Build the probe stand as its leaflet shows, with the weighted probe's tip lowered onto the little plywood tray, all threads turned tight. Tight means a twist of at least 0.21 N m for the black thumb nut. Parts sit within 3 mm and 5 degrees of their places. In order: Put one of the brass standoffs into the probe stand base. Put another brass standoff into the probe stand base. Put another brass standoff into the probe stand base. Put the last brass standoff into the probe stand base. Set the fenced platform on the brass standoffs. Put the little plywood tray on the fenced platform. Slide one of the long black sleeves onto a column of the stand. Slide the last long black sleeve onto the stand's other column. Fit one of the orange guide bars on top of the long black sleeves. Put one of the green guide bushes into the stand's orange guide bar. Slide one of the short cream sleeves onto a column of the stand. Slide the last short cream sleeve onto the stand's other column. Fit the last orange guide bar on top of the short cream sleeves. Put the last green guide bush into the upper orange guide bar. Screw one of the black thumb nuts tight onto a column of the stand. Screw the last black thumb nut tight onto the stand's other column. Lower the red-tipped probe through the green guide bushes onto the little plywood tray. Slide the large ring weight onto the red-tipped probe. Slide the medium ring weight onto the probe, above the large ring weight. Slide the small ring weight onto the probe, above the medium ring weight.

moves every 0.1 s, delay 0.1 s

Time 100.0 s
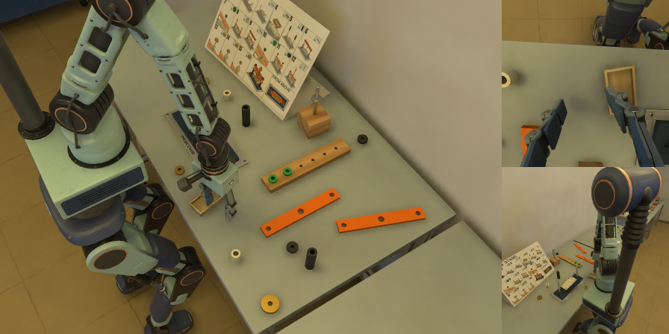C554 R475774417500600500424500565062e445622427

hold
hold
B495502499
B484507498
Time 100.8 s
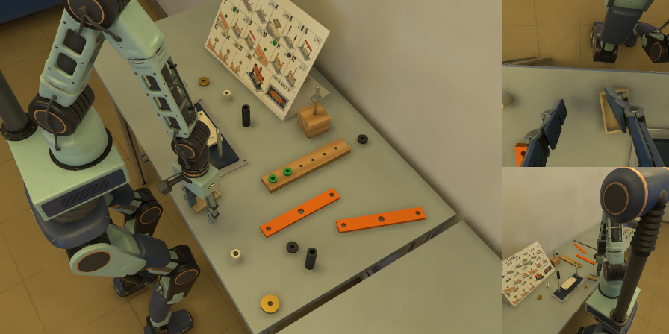C554 R462774415500600500425500566062e433622425

hold
hold
hold
hold
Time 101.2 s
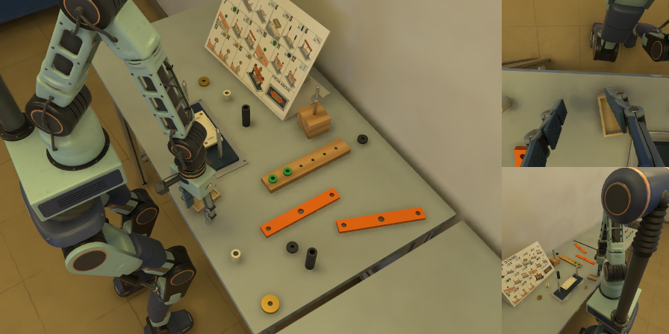C554 R462774415500600500425500566062e433622425

hold
R501496507500501500500
R501492516500503500500
R502494528500505500500
R502499535500506500500
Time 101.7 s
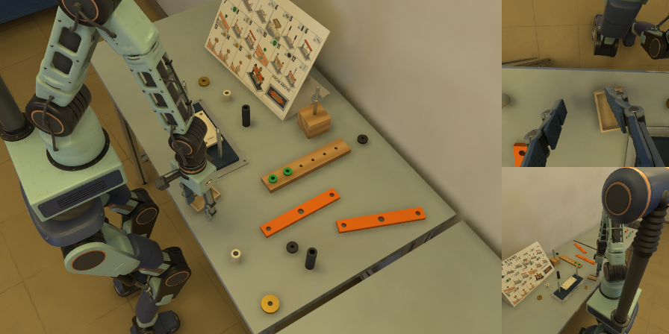C554 R463772420500600500427500568062e431621430

R502505529500504500500
R501508519500502500500
R501506509
hold
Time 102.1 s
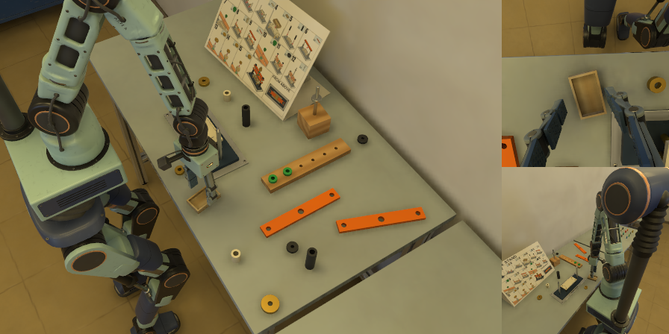C554 R463775431500600499431501572062e434622436

R500499500501500500500
hold
R500500500
R500502500
